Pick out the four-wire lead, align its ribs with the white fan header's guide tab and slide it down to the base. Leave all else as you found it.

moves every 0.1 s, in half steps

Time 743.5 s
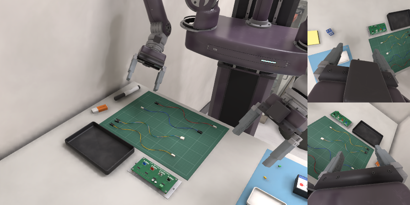C536 R495618438472560425409459501094e497516486 L563608354442579478456493589094e605496384

R502498501 L502498501
R505502496501496498500
R513506490502490497492
R522512481502482494500
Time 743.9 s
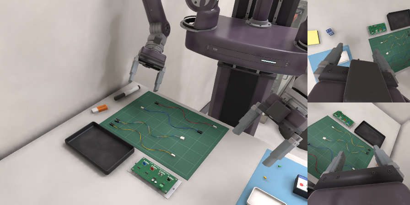C536 R496618437476561425408460497086e497516485 L563608355442579478456493589094e605496384

R530518473503472490495
R534522468504466488500
R536524465505464486494
R538522466505464486500
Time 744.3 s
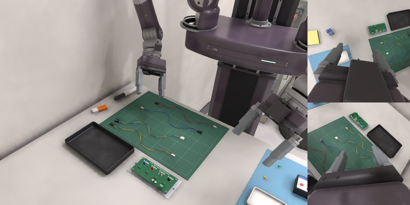C536 R503624429502565424409469472075e491519476 L563608355442579478456493589094e605496384

R539522467505464486494
R539522467505464486500
R539522467505464486496
R538522469505464486500
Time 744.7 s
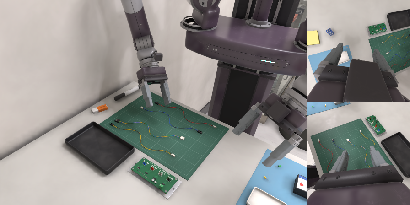C536 R510628422525566429416479451065e486522462 L563608354442579478456493589094e605496384

R537522470505464486495
R535522469505464486500
R537520470505466486495
R536520472502466487500
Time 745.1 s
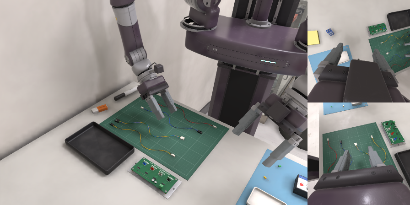C536 R519634414551564443432491427055e484527448 L563608354443579478456493589094e605496384

R535520473502464487496
R533520472504466488500
R532518474504468488500
R524514481503474490500
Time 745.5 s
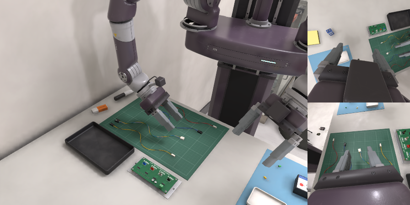C536 R525638409568561458449498414051e486534434 L563608354443579478456493589094e605496384

R516508489502484494500e496518462 Le502500501
R509504494501492498500e492508474
Re496504489
hold
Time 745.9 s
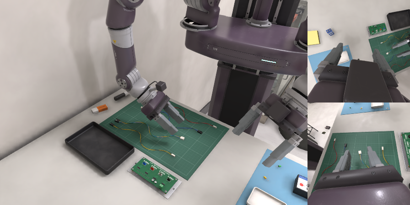C536 R527640407573559465456500410051e485537428 L563608354442579478456493589094e606496384

R502498501498500499500
hold
R500498500500500500500
hold
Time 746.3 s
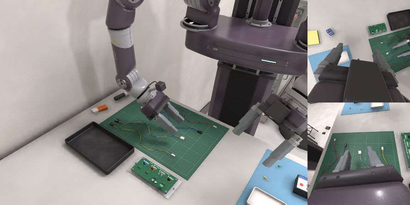C536 R526639407573559465456500410051e485537429 L563608354442579478456493589094e606496384

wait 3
R503498502
hold
R503498502
hold
hold
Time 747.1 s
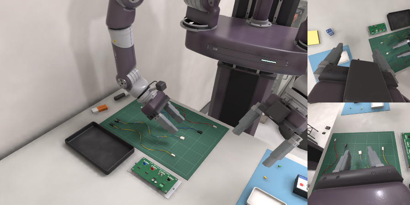C536 R527639407573559465456500410051e485537429 L563608354442579478456493589094e606496384

R503500500500500500484
R512508497
R523518492500498500478
R529526491
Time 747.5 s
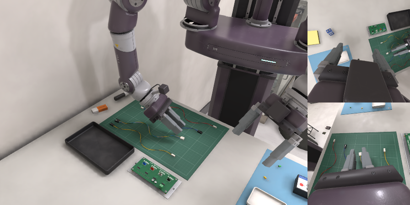C536 R530642406573559466457500410021e486539427 L563608354442579478456493589094e606496384

R526528492
R515526496
R506524499
R502516501
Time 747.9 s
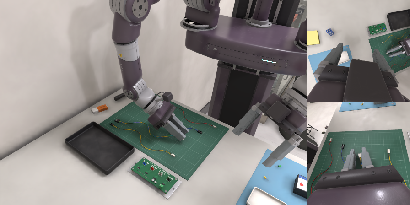C536 R533648405574558466457500410021e488545424 L563608354442579478456493589094e606496384

R502510501
hold
hold
hold
R500500500
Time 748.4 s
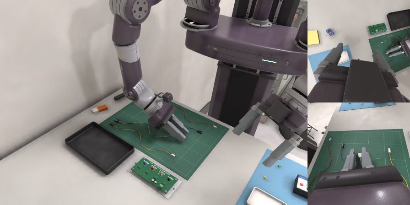C536 R533648405574558465457500410021e488546424 L563608354442579478456493589094e605496384

R499496502
hold
L502498501
R502498501
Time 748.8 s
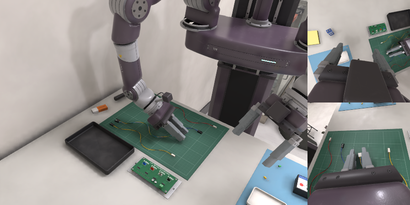C536 R532648405573559465457500410021e488545424 L563608354442579478456493589094e606496384

R502498501500500500491
hold
R502498501500500500495
hold
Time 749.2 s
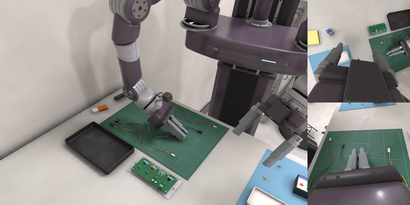C536 R532648405573559465457500410009e488545424 L563608354442579478456493589094e606496384

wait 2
R500496500500500503496
R502492501502500507500
R503492500506500515500
R503496500512500524500
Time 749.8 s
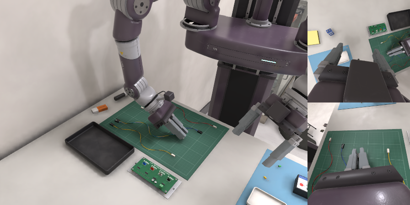C536 R532647405570563467457500410010e490542423 L563608354442579478456493589094e606496384

R504500501516498532500
R503502502517498535500
R503502502517500535500
R502502501515500536500
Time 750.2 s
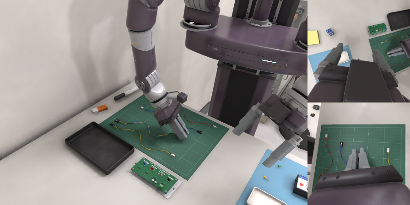C536 R533648405553581475457500410010e500532417 L563608354442579478456493589094e605496384

R502502501517498538500
R500500503518500536500
R500500503517500535500
R502500501515500536500
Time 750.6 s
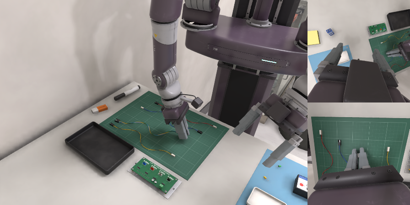C536 R533648405530594486457500410010e515525413 L563608354442579478456493589094e605496384

R500500500515500536500e580480487
R499498502517500535500
R499498502515498531500
R500498503511498523500
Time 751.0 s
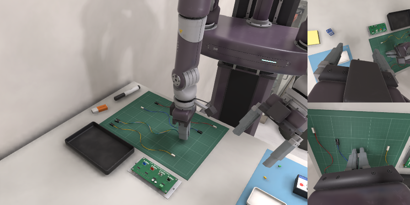C536 R533648405506600497457500409010e530522412 L564608354442579478456493589094e605496384

R500502503506500515500
R499506502
R499506502
hold
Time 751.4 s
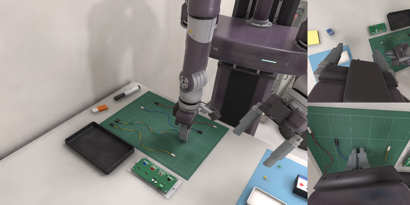C536 R533649405500600500457500409010e534523413 L564608354442579478456493589094e605496384

hold
hold
R503502500
hold
R507502498
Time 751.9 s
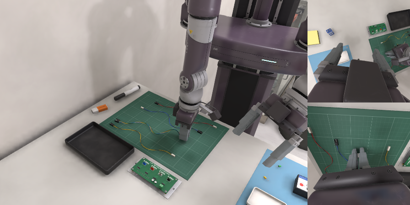C536 R533649405499600501457500410010e535523414 L564608354442579478456493589094e605496384

R510502497
R511502496
R511502496498500496500
R510502497492500487500
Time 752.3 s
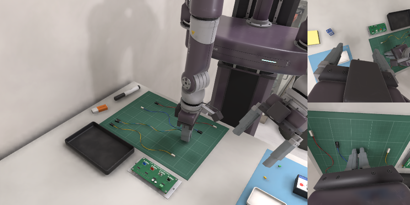C536 R535649404501600500457500410010e536523413 L564608354442579478456493589094e605496384

R507500498488500476500
R503500500487500470500
R502500501487500470500
R502500501485500469500
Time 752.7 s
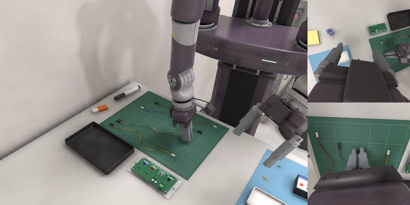C536 R535649403521597490457500409010e525523409 L564608354442579478456493589094e606496384

R502500501486500472500
R502502501492500484500
hold
R502502501500500500500
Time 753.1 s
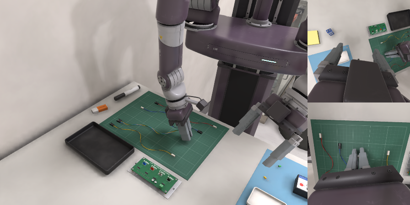C536 R535648403531594486458500409010e516525409 L563608354442579478456493589094e606496384

hold
hold
hold
R502486501
R502468501500504500500
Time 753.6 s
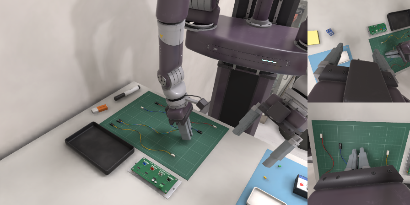C536 R535646403531594485457500410010e516524409 L563608354442579478456493589094e605496384

R498450496499514502500
R493442490499524504500
R491440486501532506500
R491440486500536507500
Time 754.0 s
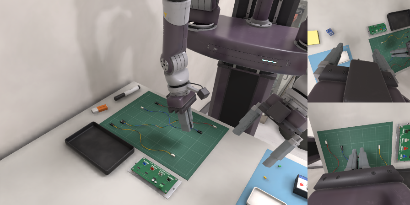C536 R533634401524595480441498419010e519512413 L564608354442579478456493589094e606496384

R490438483498538506500
R489438484498538506500
R489438484500538507500
R489438484500538507500
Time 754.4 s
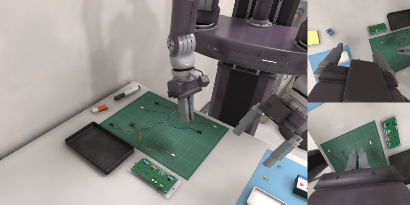C536 R531623398515595474423494436010e525499420 L563608354442579478456493589094e605496384

R489438484500538507500
R489440484500538507500
R488446483500538507500
R486456482501538506500
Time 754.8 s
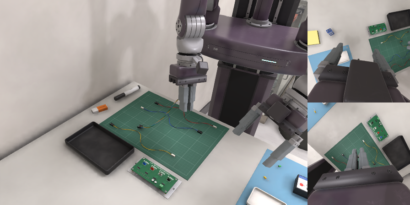C536 R529610394501596471408490463010e532488428 L564608354442579478456493589094e605496384

R485472479500538503500
R484488478502538501500
R483506475503538500500
R485520474501538498500
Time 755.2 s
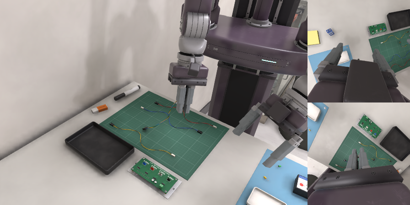C536 R525609388494596474401491490010e535489431 L564608354442579478456493589094e605496384

R483534472502538497500
R481544471502538497500
R480550470502538497500e469504347 Le498500499
R481550468503538500500e465490322
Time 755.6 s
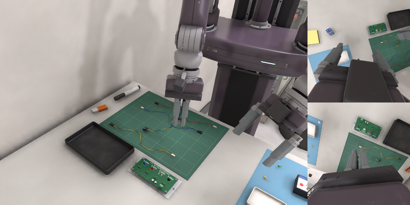C536 R523613381495597475401498512010e534499431 L563607355442579478456493589094e606496385

R473574470506546502500
R462602474510552503500
R468580476509546502500
R479550477503536500500
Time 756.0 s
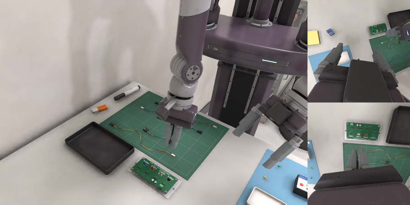C536 R518629376490598483408498540010e529505405 L563608354442579478456493589094e605496384

R485536476501530498500
R485538476502530497500e490546480 Le500502500
R486534475502524497500e494544488
R491526486502516497500
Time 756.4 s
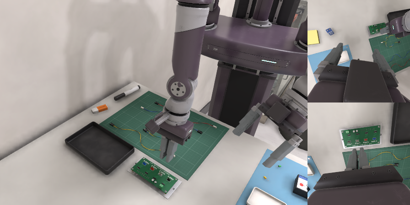C536 R515637370489598486419499558010e527514400 L564608354442579478456493589094e605496384

R497508490502512497500
R500506497
hold
hold
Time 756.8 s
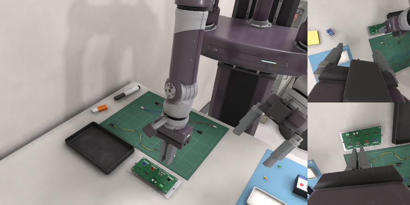C536 R515639369489599487421499561010e527516399 L564608354442579478456493589094e606496385

hold
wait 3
R501500506
hold
R499498504
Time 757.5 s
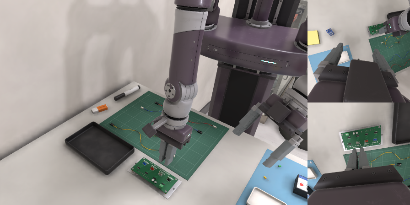C536 R514639370489599487421499561010e526516399 L564608354442579478456493589094e606496384

hold
hold
R495502494
R488506486
R483510480498500499500
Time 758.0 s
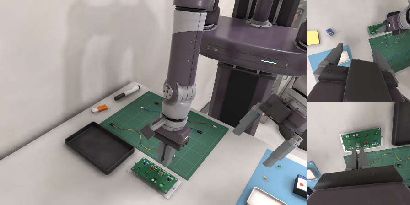C536 R513639368489599488421499561010e526517399 L564608354442579478456493589094e606496385

R481510476
R482508477
R488506483
R492504491
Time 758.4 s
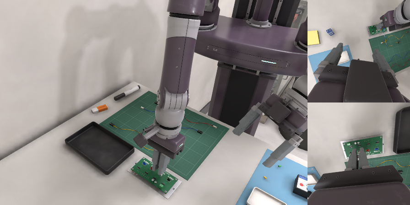C536 R510642364490599487421500562010e523521398 L563608354442579478456493589094e606496385

R497504498
R499504502499502502500
R500502503
hold
